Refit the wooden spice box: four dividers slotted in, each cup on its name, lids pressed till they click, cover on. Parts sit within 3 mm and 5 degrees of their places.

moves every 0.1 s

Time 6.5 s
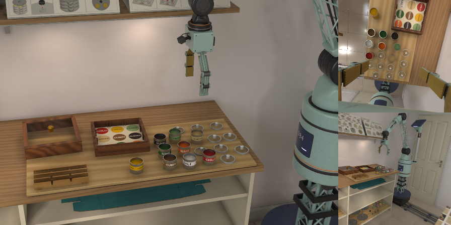C527 R529694690500600500476500597176e614527701

R500500500500500500460
R496501497500500500460
R489503494500500500460
R477508486500500501460
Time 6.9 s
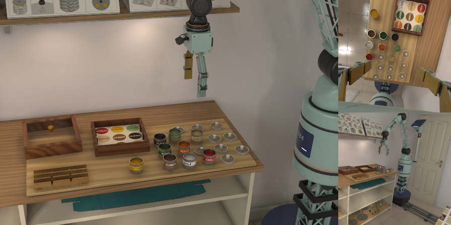C527 R526695689500600500476500597156e612528700

R464512478500500501460
R453516471500500502460
R447518468499500503460
R446519467499500504460
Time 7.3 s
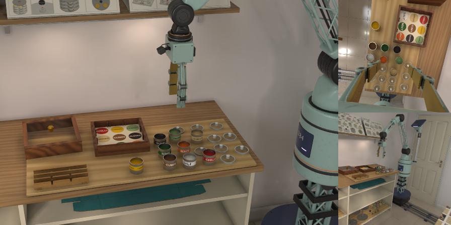C527 R507701677499600500476500597098e597536694

R445519467498500504460
R444519466498500505460
R444518466498500506460
R445518466498500506460
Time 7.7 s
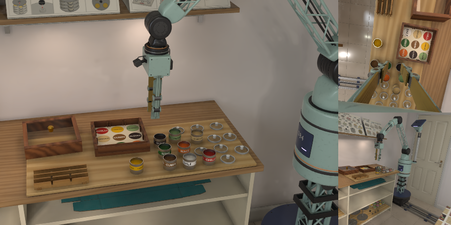C527 R484709662496600499476500597041e579549686

R444519466498500507468
R444519466498500507500
R444518466498500507500
R444518467498501507500
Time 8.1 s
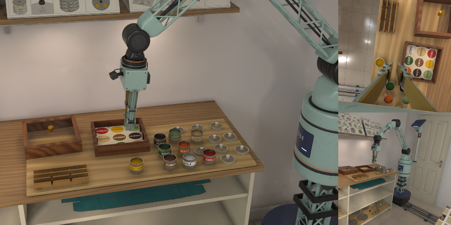C527 R461716648491600498476499597016e565564677

R444519466498500507500
R444519466498500507500
R443519467498500506500
R443519467498500506500
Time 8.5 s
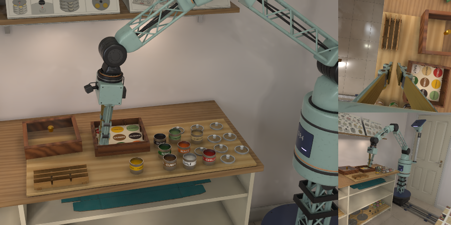C527 R439724634487599497477500597016e551583669

R444519466498500507500
R446519467
R449518470498500506500
R452517472498500506500
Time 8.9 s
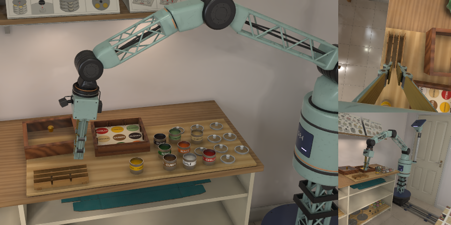C527 R418731621484599496477500597016e539607661

R458517475
R466517480
R477516487499500504500
R487511493
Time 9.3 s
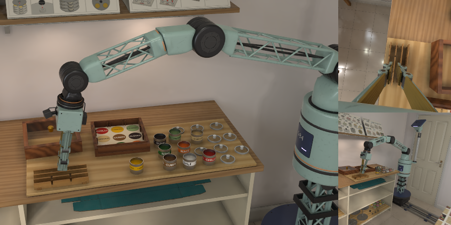C527 R406738613482598496477500597016e531631656

hold
R498500500499500503500
hold
hold
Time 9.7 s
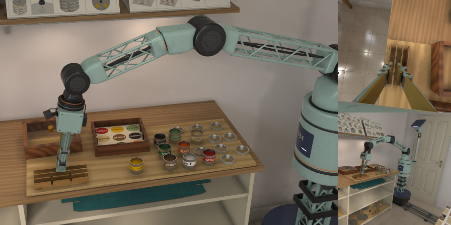C527 R405738613479598495477500597016e531630656

hold
hold
hold
R500508501
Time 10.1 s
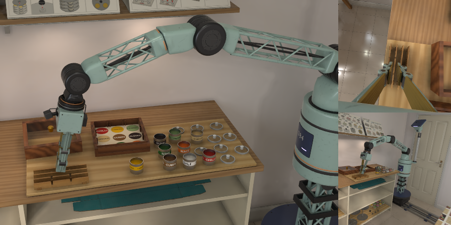C527 R405738613479598495477500597016e531629656

R500515501500499500500
R500522501
R500521500
R500518500
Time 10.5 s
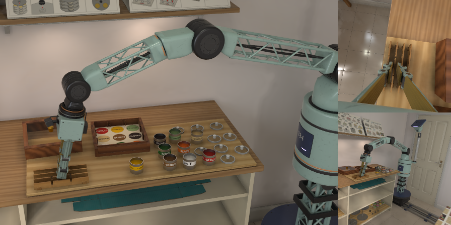C527 R405747613479598495476500597016e530633656

R500514500500500500484
R500508500
R500506500
hold
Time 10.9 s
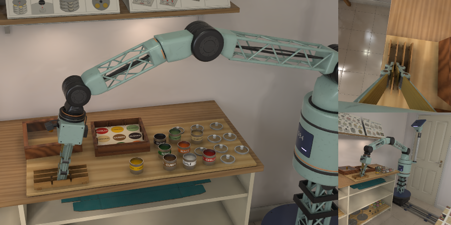C527 R405750613479598495476500597004e530635656

hold
hold
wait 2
R500494500
R500484501
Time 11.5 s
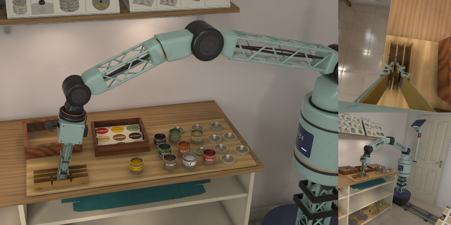C527 R405748613479598495476500597004e530634656

R504469505
R508462511
R518469523
R526483534
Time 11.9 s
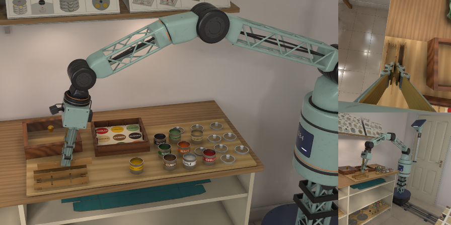C527 R410736620478597495476500597004e534619659

R534493544499500500500
R539493550
R541494553500501499500
R541496554
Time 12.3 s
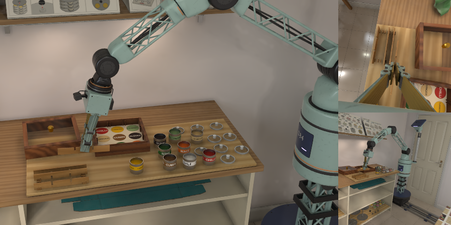C527 R426734641474596493477501597004e543593671

R541497554501502497500
R541497554501502498500
R540497553
R539497552
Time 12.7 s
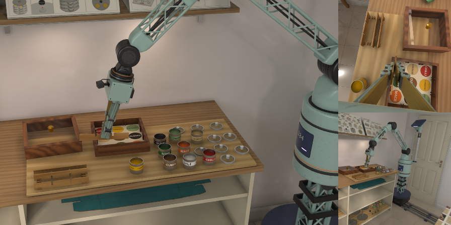C527 R442732663473596493478501598004e552576684

R536498547501501498500
R530500539
R521505527
R511509515
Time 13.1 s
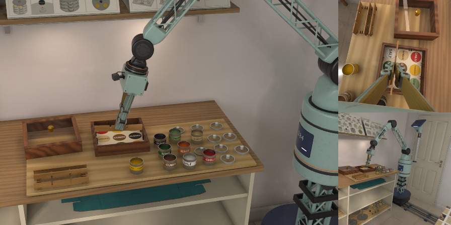C527 R453732677473596493479501598004e558567693

R504508506
hold
hold
hold
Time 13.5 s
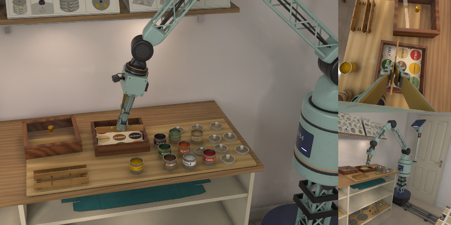C527 R454734679475597494479500598004e557568694

hold
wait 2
R500501500
R500503500
R499504500
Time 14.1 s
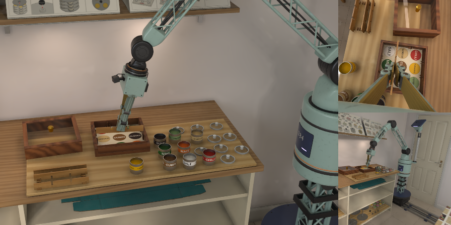C527 R454735679475597494479500598004e557568694

R499505500
R500504500
R500505500500500501500
R501505501
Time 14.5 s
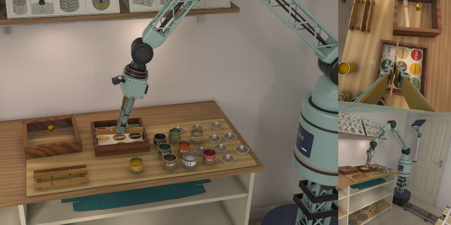C527 R454737679474596494479500598004e556570694

R502505501500500501500
R502504500500500500500
R501503500500500498500
R500504500501500497500
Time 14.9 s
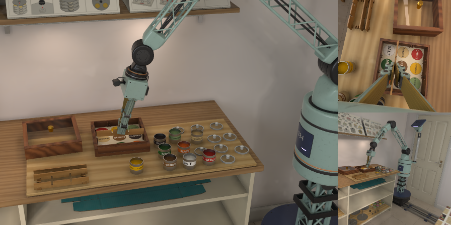C527 R454739679475597495479500598004e556570694

R499505500501500496500
R499505499501500497500
R499506500
R499505500
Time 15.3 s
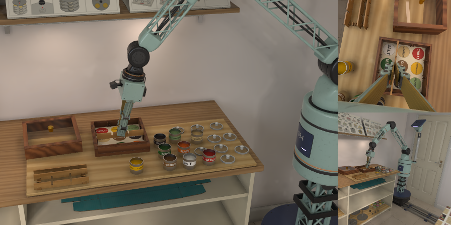C527 R454741679479598496479500598004e553573693

R499505500
R499505500
R500505500
R500505500
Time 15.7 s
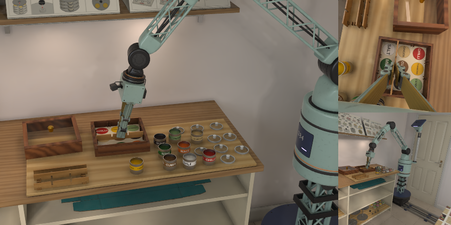C527 R454743679478598496479500598004e552574693

R500506500
R500506500
R500506500
R500507500
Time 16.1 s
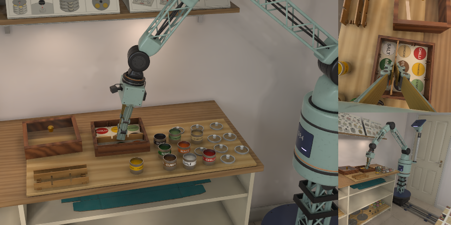C527 R454746679479598496479500598004e551576693

R500506500
R500505500
R500500500
hold
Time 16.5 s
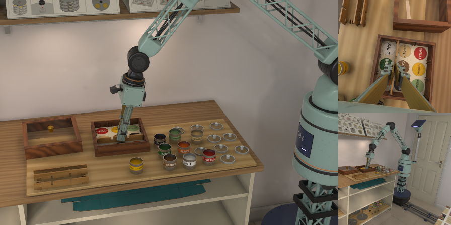C527 R454746679479598496479500598004e551576693

hold
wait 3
R500500500500500500510
hold
hold
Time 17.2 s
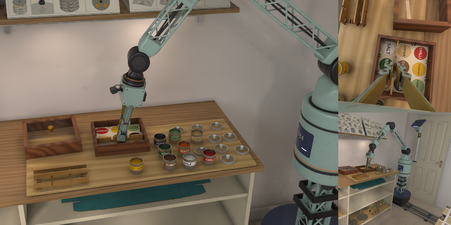C527 R454746679479598496479500598015e551576693

hold
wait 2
R500492500
R499482499
R496469494
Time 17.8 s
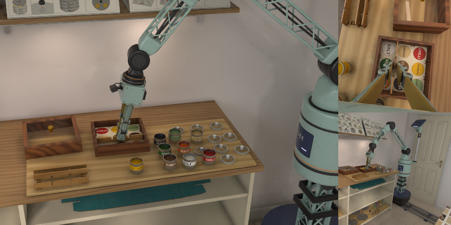C527 R454743679478598496479500598016e552574693

R491466487
R480475471
R471490456500500500500
R463502445500499500500
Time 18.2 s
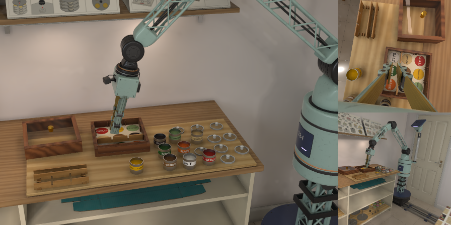C527 R447732668479598495479500598016e554574687

R461504442500499502500
R461504441499499503500
R461506440
R461504441499498503500
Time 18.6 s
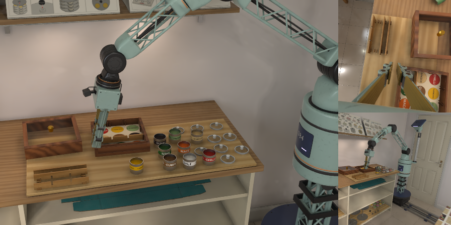C527 R431734644479598496478500598016e546588673

R460505440
R461505440498499504500
R462506442498499504500
R466506449
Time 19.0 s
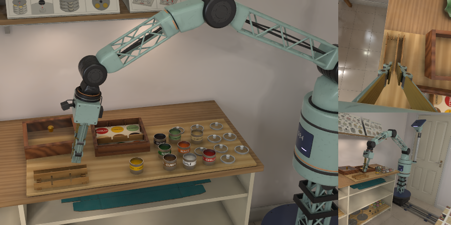C527 R418735623478597495477500597016e538609660

R471508457
R480510472
R488511484498499504500
R495508494
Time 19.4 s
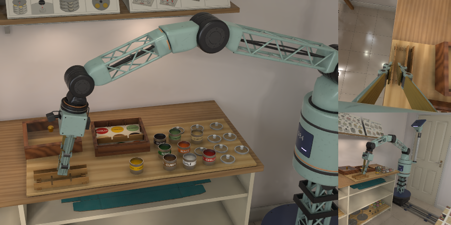C527 R408738607477597495476499597016e534626653

hold
hold
hold
R500501500500500500500
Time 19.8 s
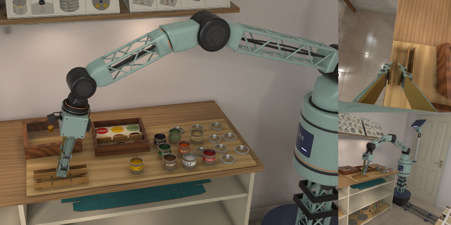C527 R407739607475597493475500597016e534624653

hold
hold
hold
R500507500
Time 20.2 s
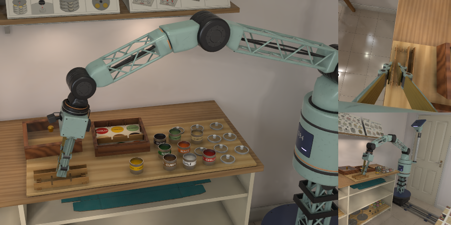C527 R407739607475597494476500597016e534625653

R499514500
R499521499
R499521499
R500517500
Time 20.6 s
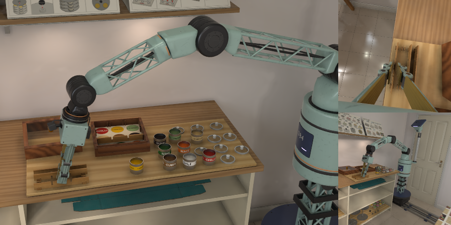C527 R407747606475597494476500597016e533629652

R500514500500501500484
R500508500
R500504500
hold
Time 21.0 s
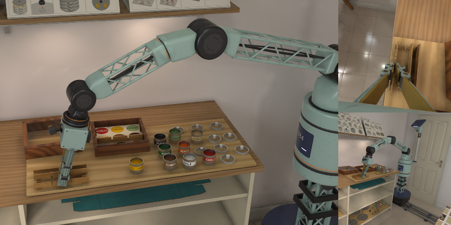C527 R407750607475597494476500597004e532631652

hold
hold
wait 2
R500492500
R501483503
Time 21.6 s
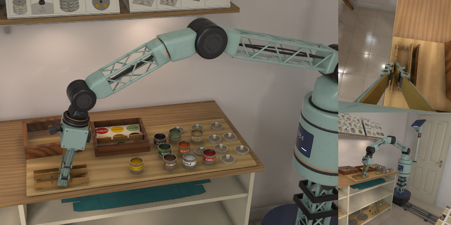C527 R407750607475597494476500597004e533630652

R506470512
R512466524500500500500
R520470539
R526481551
